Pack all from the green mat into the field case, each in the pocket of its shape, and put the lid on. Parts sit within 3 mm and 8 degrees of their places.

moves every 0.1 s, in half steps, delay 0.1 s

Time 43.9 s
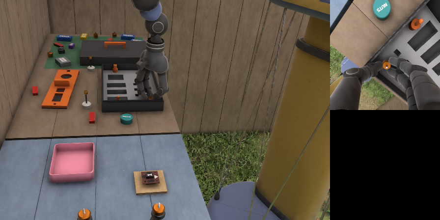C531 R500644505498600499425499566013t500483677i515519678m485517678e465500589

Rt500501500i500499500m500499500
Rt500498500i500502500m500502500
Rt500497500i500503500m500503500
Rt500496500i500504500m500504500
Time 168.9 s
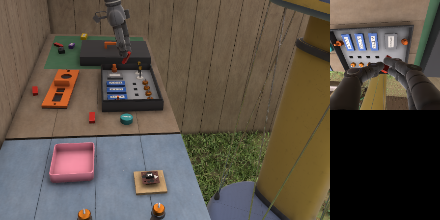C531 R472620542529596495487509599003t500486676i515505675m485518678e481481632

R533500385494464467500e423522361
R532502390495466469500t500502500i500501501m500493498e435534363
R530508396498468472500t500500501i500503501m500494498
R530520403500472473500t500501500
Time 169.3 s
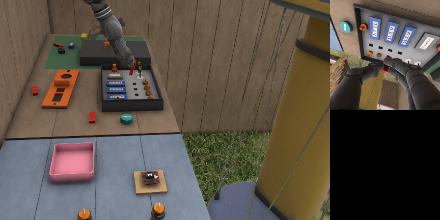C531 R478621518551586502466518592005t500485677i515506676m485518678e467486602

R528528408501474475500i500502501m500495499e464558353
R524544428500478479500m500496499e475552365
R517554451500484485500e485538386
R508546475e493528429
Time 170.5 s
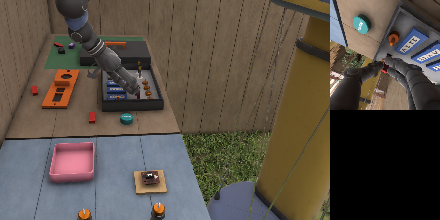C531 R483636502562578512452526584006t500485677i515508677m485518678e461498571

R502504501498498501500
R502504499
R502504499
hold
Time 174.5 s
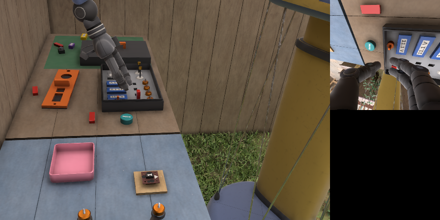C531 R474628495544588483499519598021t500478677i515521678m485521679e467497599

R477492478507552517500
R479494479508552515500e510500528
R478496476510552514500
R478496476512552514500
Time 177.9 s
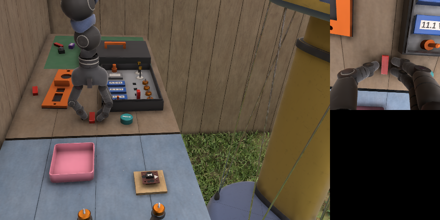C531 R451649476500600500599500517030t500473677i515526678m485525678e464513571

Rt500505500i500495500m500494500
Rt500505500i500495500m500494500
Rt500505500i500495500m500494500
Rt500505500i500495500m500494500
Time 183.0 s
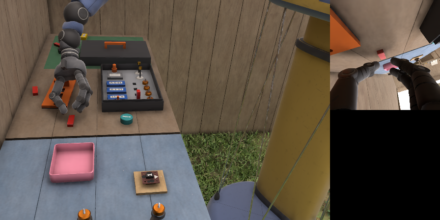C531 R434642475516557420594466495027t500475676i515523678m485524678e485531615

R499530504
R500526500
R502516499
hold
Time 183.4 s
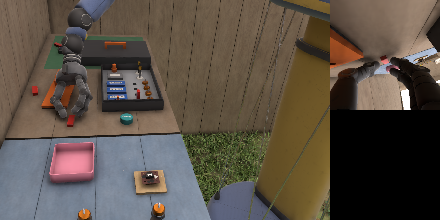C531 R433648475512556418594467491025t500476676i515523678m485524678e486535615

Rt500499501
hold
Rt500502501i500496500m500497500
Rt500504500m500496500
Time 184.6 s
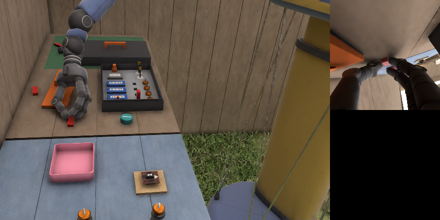C531 R433648475511557419594467490011t500482676i515518678m485514678e486535615

hold
Rm500495500
Rt500501500i500498500m500499499
Rt500504499i500496499m500498498
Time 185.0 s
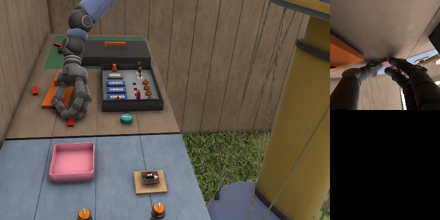C531 R433648475511557419594467490008t500483676i515518678m485508678e486535615

Rt500507498i500494498m500497498
hold
R504496499i500493498m500497499
R504482499t500505498
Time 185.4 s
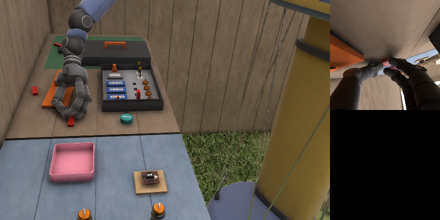C531 R433648475512557419594467490004t500485676i515518678m485506676e486535615

R504464501t500504499m500499500
R507438504504504501500t500502500i500495499m500502501e496464526
R514422509510510501500t500501500
R526414516521520500500
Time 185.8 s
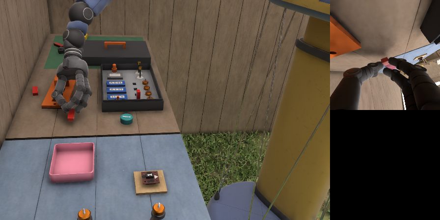C531 R434638476508560420594468486005t500484676i515518679m485506677e486528621

R539418524532528499500
R546436529536534499500t500503498i500495498
R546458527539536497500t500504498m500499500
R546476527540536493500t500505498i500494498
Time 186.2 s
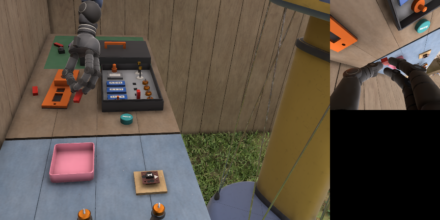C531 R443625483492577437586474456006t500484676i515517678m485507677e488517630

R544484528539536489500t500506498m500498499
R544492528538536486500i500493497m500498499
R544496528538536485500e466496448
R544496528539536483500t500506498i500492497m500498499e460498433
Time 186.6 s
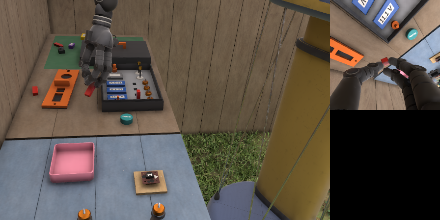C531 R451623490486592463569482429004t500485676i515517678m485505676e484515625

R544496528537536480500e458500424
R542498527536538478500e461502423
R539498529535538475500e458490418
R541498531534538471500e455468421
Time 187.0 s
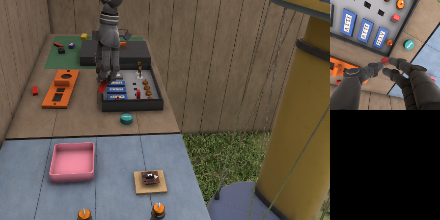C531 R460623497494599489545493411003t500485676i515518678m485504675e476514611

R541498531532538470500e457456428
R541498531529538467500e465458437
R541498531527538466500e471460445
R541500531524538463500e475458453
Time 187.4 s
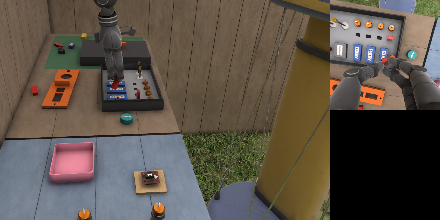C531 R469623504515599507518504402003t500485676i515518678m485504675e469505599

R540504533520538462500e481460467
R538510533518538462500e487472475
R538518533516536461500e491480481
R535530530511532466500e493490481
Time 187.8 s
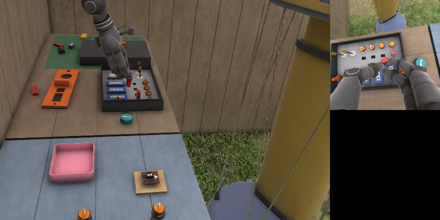C531 R478626512543590511494516401003t500485676i515518678m485504675e466498594

R528540525507528471500e495498482
R517538514503516482500e497506482
R507528504502506494500t500504499m500501501e498512487
R504514499t500503499i500493498
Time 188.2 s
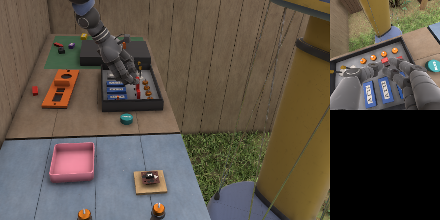C531 R481634515556582508484520403003t500485676i515517678m485504676e465499591

R502502499t500501500i500495499m500503502
Ri500495498
hold
R502498501m500501500
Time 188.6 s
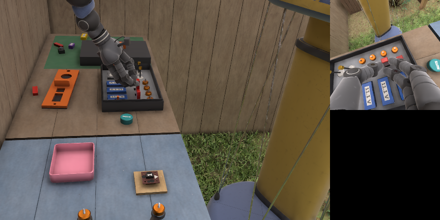C531 R481634515556582508483520404005t500484677i515517678m485506677e465499591

R501502502500504500500
R498508506502508501500
R499510504
R502510501500502500500
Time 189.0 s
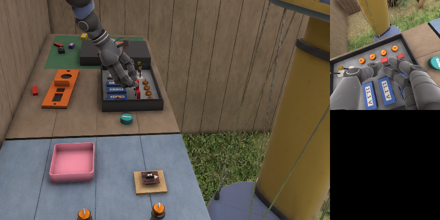C531 R481636516556582507480521404006t500484677i515517678m485507677e465500592

R502510499
R502510501
R504512501t500504498i500496499
R504514499m500499499
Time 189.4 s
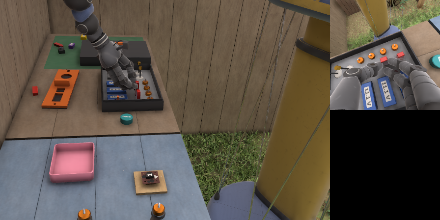C531 R481639516557582506480521404003t500485676i515514677m485507677e466502591

Rm500499500
Rt500502500i500499500m500499500
Rt500501501i500498501m500501501
Rt500501501
R502494501t500493501i500505501m500511501
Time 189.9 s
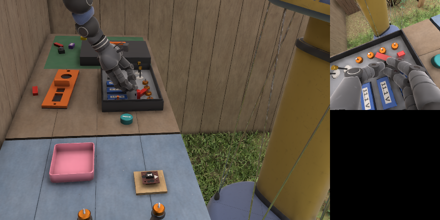C531 R481640516556582506480521404000t500488676i515512677m485506677e466502591

R502482501t500489501i500510501m500515501
R502464499498496499500
R505450497494484498500
R507446496489472496500i500502500e490466484
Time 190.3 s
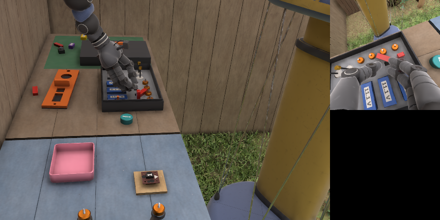C531 R481635516556582506482520404020t500478677i515520678m485520678e465499592

R510456495485462493500
R509470492484456491500e483466447
R508484494483454488500e477468430
R506490494485454487500e482474428
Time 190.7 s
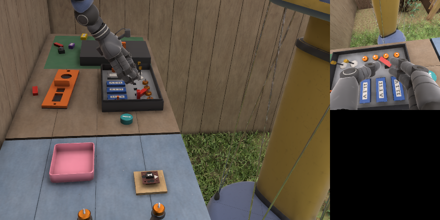C531 R482628515558581514511509401022t500477677i515521678m485521678e462491584

R509494497488454486500e486488424
R510494495488454484500
R510498495488454484500
R511500493491452483500
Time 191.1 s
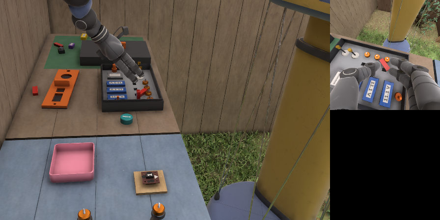C531 R483627514560576525544496410022t500477677i515521678m485521678e460489569

R511498493493452481500e494482383
R511498493495454482500e496478375
R509498492497454482500e504490380
R511502493500454481500e510506378
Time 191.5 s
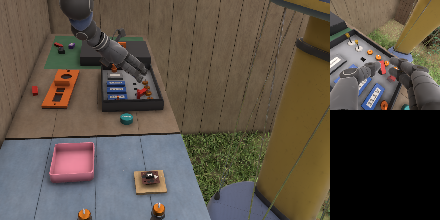C531 R485627513558570542570483431022t500477677i515521678m485521678e459486546

R512506493500454479500
R512512493502454480500
R512526493503456482500
R510536495505460485500
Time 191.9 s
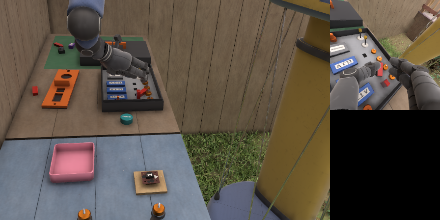C531 R486629513551561560586471457022t500477677i515521678m485521678e463490521

R507538496505474491500e533536408
R506530500e521524438
R502516501
R504504501499498502500
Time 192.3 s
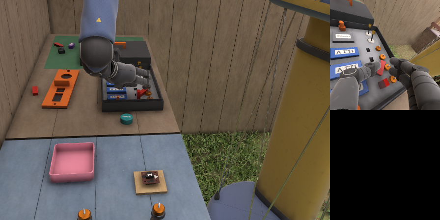C531 R487637512544557569589467470022t500477677i515521678m485521678e467495509

hold
hold
R500504500
R500512500
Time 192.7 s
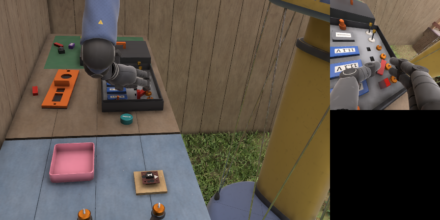C531 R487637512543557570590467471022t500477677i515521678m485521678e468495508

R500520500
R502522501
R504520501
R502516501
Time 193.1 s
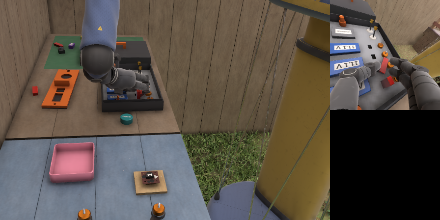C531 R487642512544557570590467471022t500477677i515521678m485521678e469499507

R502508499
hold
hold
Rt500498501
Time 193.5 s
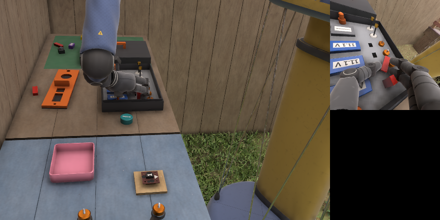C531 R487643512543557570590468471020t500479676i515521678m485521678e469500507

Rt500503501i500495500m500495500
Rt500504501i500494500m500494500
Rt500504501i500494500m500494500
Rt500505500i500494500m500494500
Rt500500499i500494500m500499500
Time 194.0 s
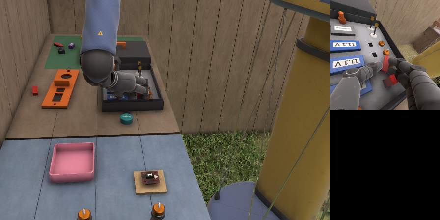C531 R487644512543557570590467471011t500483677i515516678m485517679e469500507

R504498501i500494500m500499499
Ri500494499
Rt500504499i500499499m500495498
Rt500507498i500498498m500493498
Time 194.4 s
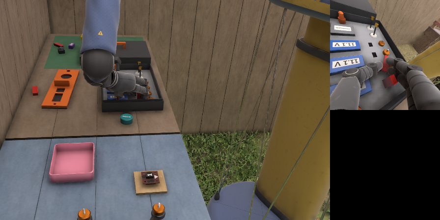C531 R487644512543557570590467471008t500482676i515509678m485517679e469500507

Rt500510497i500497498m500491497
R502496499t500508497m500490497
R502480499t500507498
R502462501498502501500t500505498i500500499m500490497
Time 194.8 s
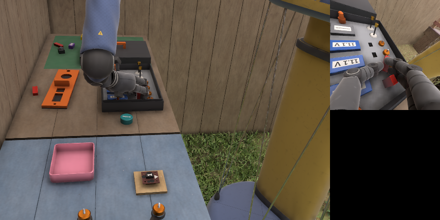C531 R487643512543557570590467471004t500485676i515506676m485517679e469499507

R501438502492506506500t500502500i500502501m500492498
R503424505484510510500i500503501
R505434506476516516500e461408612
R506456508473520519500t500505498i500501500
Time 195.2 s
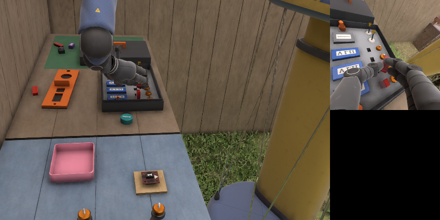C531 R487631513543565562590470469006t500484677i515508677m485517679e462483525

R506472506470522522500t500506497i500499500m500492497
R507484504467524525500t500507497i500498499
R506492506466526529500t500507497m500491496
R508494509467528534500i500498499m500490496
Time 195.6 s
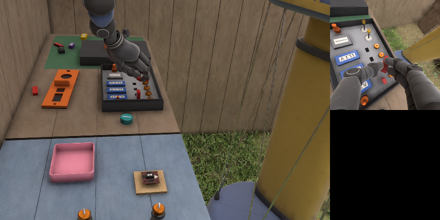C531 R487627513538584539589478461005t500485676i515507676m485517679e458473557

R510494507465528538500e514484659
R511494505465528539500e522492645
R511496505469528541500
R513498506471528541500e534534636
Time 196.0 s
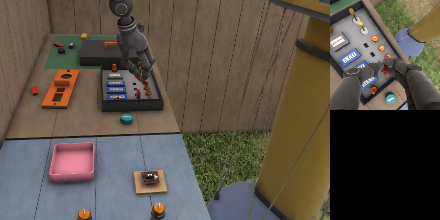C531 R488627514517598511584491447004t500485676i515506676m485517679e462471587

R512498508472528544500e542562636
R512500510475528547500e535562609
R512500508477528547500
R511500504481528549500
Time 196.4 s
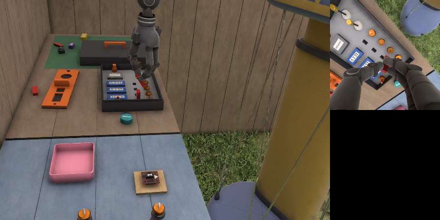C531 R489626515486599492572505431004t500485676i515506676m485517679e468481607

R513510504483528547500
R513518504486526546500
R513530504489522543500
R511534504496512528500
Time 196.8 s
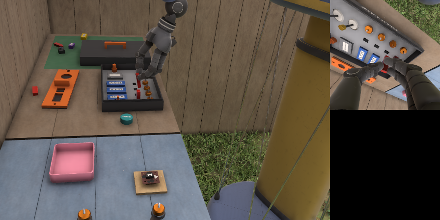C531 R490629516452587487553517417004t500485676i515506676m485517679e468496602

R508530500498504512500e512546508
R506516500t500505498i500501501m500491497e513520521
Re505502510
Rt500504499i500502501m500492497
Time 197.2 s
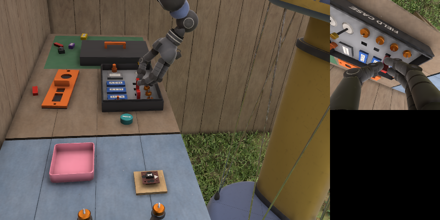C531 R490634517444582488548520415005t500485676i515506676m485517679e469503603

Rt500502500i500502501m500493498
Rt500503499
Rm500494498
R506496494
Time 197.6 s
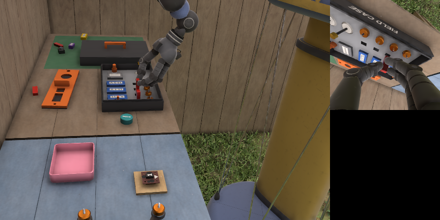C531 R490634517445582488549520415006t500484677i515508677m485517679e469503602

hold
hold
R503498497
R504502499500496500500e505484516
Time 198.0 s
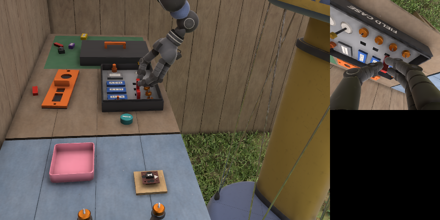C531 R491634516445582487549520415006t500484677i515508677m485517679e469503602

R499504502500492500500e509470532
R498504501e509478532
R498504499t500505498i500500499m500493497e508490523
R503506497500498500500t500504499e509502519
